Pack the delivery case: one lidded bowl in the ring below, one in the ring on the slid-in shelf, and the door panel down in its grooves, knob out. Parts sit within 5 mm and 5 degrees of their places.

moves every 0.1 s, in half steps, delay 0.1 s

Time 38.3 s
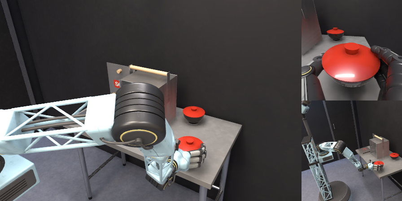C527 R539678478555518582583500444123t500426676i530558678m500572677r470562678e490565365

R413488567
R411496565
R410500567
R410504567
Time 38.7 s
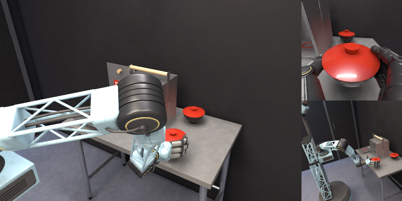C527 R520676492555518582583500444123t500426676i530558678m500572677r470562678e491564376

R410504564
R410504564
R410504564
R411506565
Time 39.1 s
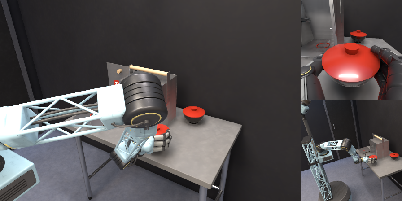C527 R501677506555518582583500444123t500426676i530558678m500572677r470562678e491569389

R410504564
R410504564
R410504564
R411506565
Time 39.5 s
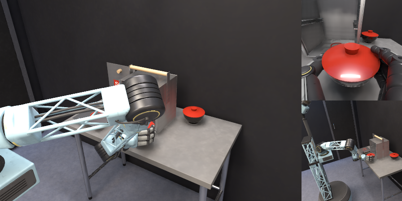C527 R482679520555518582583500444123t500426676i530558678m500572677r470562678e490576405

R419506565
R449506568
R484508568500498500500
R509504558
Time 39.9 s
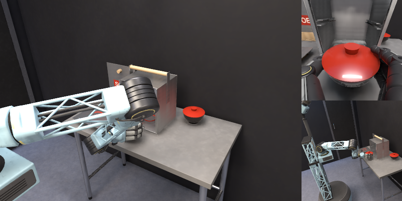C527 R468680534555518582583500444123t500426676i530558678m500572677r470562678e487583421

R516502538
R514498517
R507498505
hold
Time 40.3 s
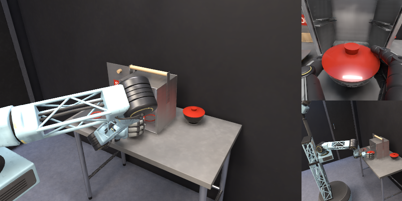C527 R470681541554518582584500445123t500426676i530558678m500572677r470562678e485584425

hold
R511498517
R525498534
R539498553
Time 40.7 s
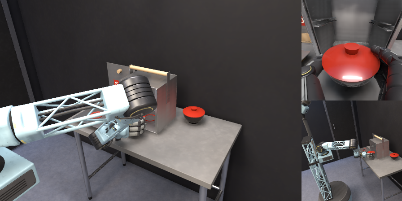C527 R472681544554518582584500445123t500426676i530558678m500572677r470562678e485584426

R546500566499500498500e491504523
R551500572e491510523
R551500572e489512527
R550498570e485506533
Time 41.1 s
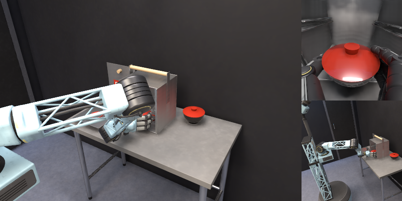C527 R482682558554517582584499445123t500426676i530558678m500572677r470562678e483586430

R546500566e487508529
R536502553e492512525
R530500540e489506522
R525504534e491510518
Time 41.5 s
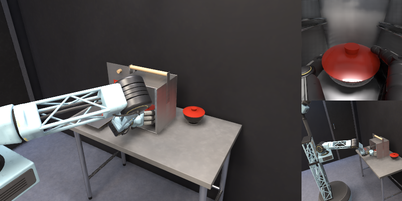C527 R490682570554517582584499445123t500426676i530558678m500572677r470562678e480588436

R520506530
R514508517
R505516506
R500512500
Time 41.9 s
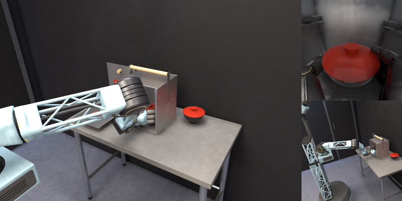C527 R494684577554518582584499445123t500426676i530558678m500572677r470562678e479590440

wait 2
R500504500t500512501m500487501r500495500
R500506500t500504501m500495501r500498500
Rt500499500i500501500m500501500r500501500
hold
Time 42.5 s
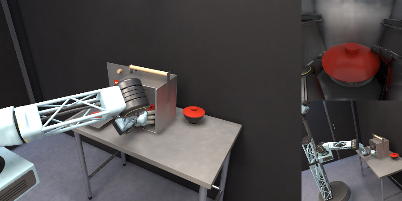C527 R494685577554517582584499445124t500425676i530558678m500572677r470563678e478592440

Ri500502500m500501500r500501500
Rt500499500i500502500r500501500
Rt500497500i500504500m500503500r500503500
Rt500494500i500511500m500506500r500509500
Rt500494500i500517500m500509501r500512500
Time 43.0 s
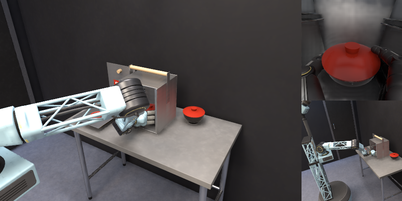C527 R494685577554517582584499445129t500423676i530560678m500575677r470564678e478592440

R499502498t500492500i500524499m500509501r500514500
R493498488t500493501i500523498m500507501r500513500
R482494476t500494500i500510499m500504500
R469492456t500498500i500501500m500501500
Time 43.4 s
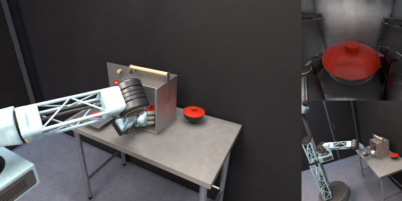C527 R494685576554518582584499445149t500414676i530585678m500586678r470581679e479592440

R458490439t500501500i500496501m500499500
R449488425m500498500
R444488419m500498500
R443488418
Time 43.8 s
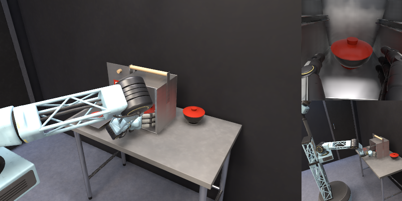C527 R485683563554518582584499445150t500413676i530585678m500586678r470585679e481587434

R444488422
R454490434
R466492453
R484496474
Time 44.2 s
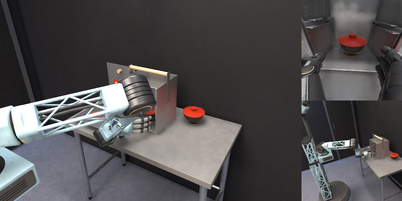C527 R474681547554518582584499445148t500413676i530585678m500585678r470585679e484584427

R494498492
hold
hold
R487496500496498498500t500501500i500498500m500498500
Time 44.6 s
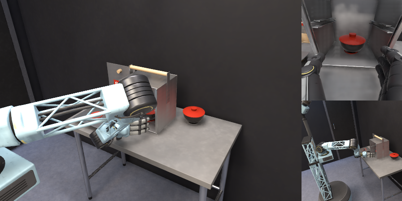C527 R472680544554518582584499445148t500413676i530585678m500585678r470585679e485584426

R474492500489494493500t500505500i500494500m500495500r500496500
R457486502484488490500t500508500i500491500m500492500r500492500
R447482502479486487500t500510500i500490500m500490500r500490500
R439480501474484485500t500509500i500490500m500490500r500490500
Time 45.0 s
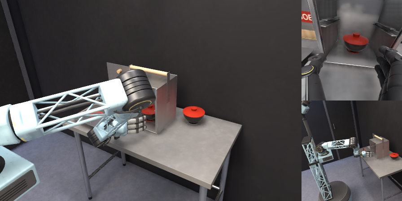C527 R467679544551521583586492449139t500418676i530579678m500580678r470580679e483578429

R434478502473484486500t500507500i500490500m500489500r500490500
R433478504471484487500t500506499i500489500m500489500r500490499
R433478504472482484500t500506499i500489500m500489500r500490499e461424537
R434480505472482484500t500507500i500489500m500489500r500490500
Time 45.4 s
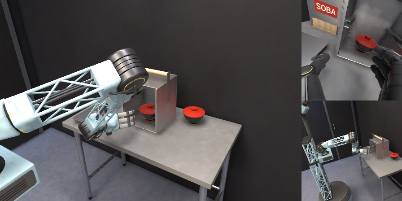C527 R455675544545530584589476461119t500426676i530568678m500568678r470569679e476563437

R437480505473482486500t500508500i500489500m500489500r500489500
R437480508471482487500t500509500i500488500m500488500r500489500
R437480508471482487500t500510500i500488500m500488500r500488500
R438480510472482484500t500510500i500488500m500488500r500489500
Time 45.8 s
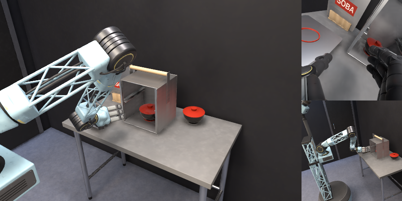C527 R439671545537544582589458482095t500435676i530553678m500553678r470555678e466547445

R441482510472482484500t500510500i500488500m500488500r500488500
R442484511471480487500t500510500i500488500m500488500r500488500
R443488513471482487500t500510500i500495500m500495500r500488500
R446492516471482487500t500510500i500495500m500495500r500495500e423442532
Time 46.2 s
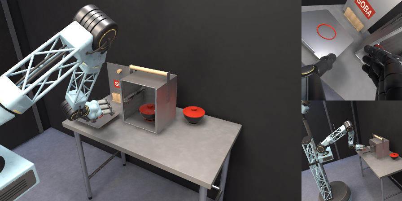C527 R426668547531556577584446504069t500446676i530538678m500539678r470541678e451532453

R447494518472482484500t500511500i500497500m500497500r500496500e422446531
R450496518472482484500t500512500r500498500
R453498521472482484500t500501500
R454502523471480487500t500505499i500496499m500496499r500496499
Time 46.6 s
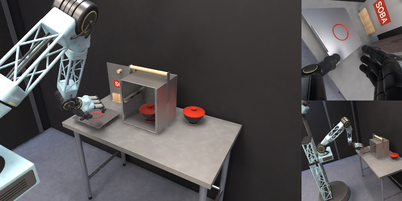C527 R414667550528567569576440526053t500458676i530534678m500534678r470534678e434521459

R455504524471480487500t500503500i500499500m500499500r500499500
R457504523472482484500t500505500
R455502524473482483500t500502500i500500501m500499500r500499500
R455504524472482484500t500507498i500497499m500497499r500497499e400482533
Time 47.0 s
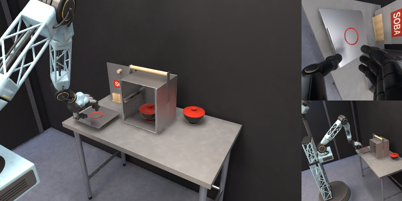C527 R405668555527577558564440549047t500462676i530532678m500532678r470532678e415514466

R458508524473484486500t500502500i500501500m500501500r500501500e405492532
R463524521477486488500e424510537
R471542516484488490500e451528538
R486546509491494495500
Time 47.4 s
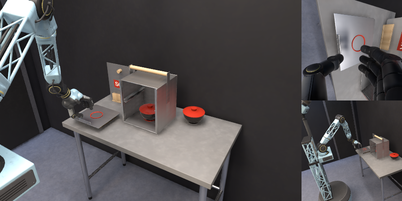C527 R395670560529583547550445567044t500465675i530532678m500532678r470532678e396513473

R496538501496498498500
R499520498
hold
hold
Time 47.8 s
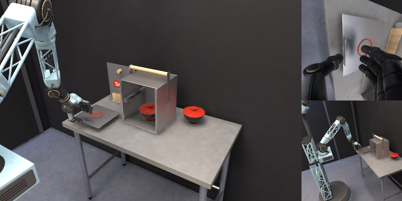C527 R393678561529585544547447570045t500465676i530533678m500533678r470533678e393518478

hold
R502514499t500504500i500497500m500497500r500497500
R500528497t500505500i500495500m500495500r500495500
R500536497t500505500
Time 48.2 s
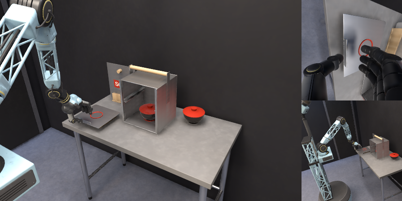C527 R393680560529585544547447571042t500466676i530532678m500532678r470532678e394519479

R499532498t500505500i500495500m500495500r500496500
R500530497t500505500i500495500m500495500r500496500
R500526500t500505500i500495500m500495500r500496500
R500516500t500505500i500495500m500495500r500496500
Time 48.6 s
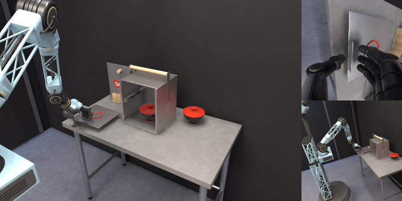C527 R393687560529585544547447571030t500472676i530526678m500526678r470526678e395525482

Rt500505500i500495500m500495500r500496500
Rt500505500i500495500m500495500r500496500
Rt500505500i500495500m500495500r500496500
Rt500505500i500495500m500495500r500496500
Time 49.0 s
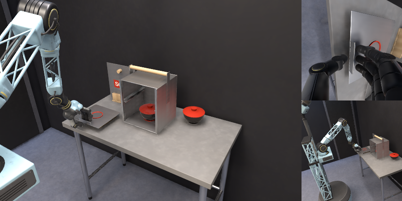C527 R393688560529585544547447570019t500477676i530520678m500520678r470522678e396526484

Rt500505500i500495500m500495500r500496500
Rt500505500i500495500m500495500r500496500
Rt500505500i500495500m500495500r500496500
Rt500505500i500495500m500495500r500496500
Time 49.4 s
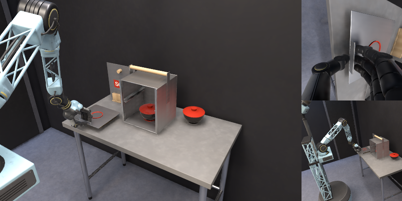C527 R393688560529585544547447570009t500482676i530515678m500515678r470518678e396526483

Rt500505500i500495500m500495500r500496500
Rt500499500i500499500m500500499r500496500
Rm500500499r500495500
Ri500500499r500495500
Rt500511496i500493497m500493498r500497498
